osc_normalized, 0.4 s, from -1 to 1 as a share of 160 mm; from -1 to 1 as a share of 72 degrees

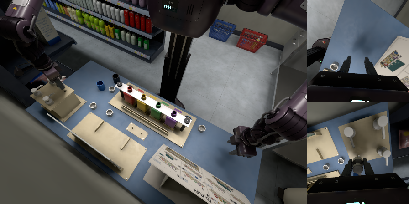R 470 -458 160, 1 0 -100, -33 -94 0, 32. L 405 417 98, 0 0 -100, 97 26 0, 41. Base. Camera 703 129 719, -51 -18 -84, -39 92 4

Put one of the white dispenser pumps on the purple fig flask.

[-0.003, 0.014, 0.452, 0.003, 0.003, 0.021, 1.00, 0.000, 0.000, 0.000, 0.000, 0.000, 0.000, 0.25, 0.000, 0.000, 0.000]
